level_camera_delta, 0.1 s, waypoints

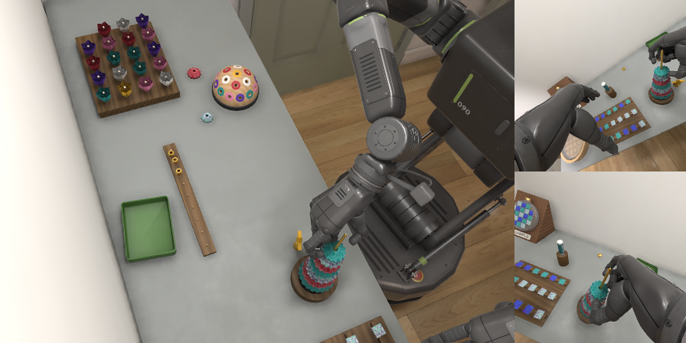R 213 782 270, 15 91 -38, -92 -1 -39, 33, tips 15 13 109, 16 80 110, 6 44 73, -10 41 64, -22 39 58. L 364 685 117, -3 100 8, 92 0 39, 96, tips 15 12 123, 21 -106 124, 4 -106 125, -13 -107 122, -28 -104 102. Camera 978, 8 88 47, 100 -9 0

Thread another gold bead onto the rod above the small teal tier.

R499500500500501500499t500500500i500500500m500500501r500500500l500500501 L500500500499498500500
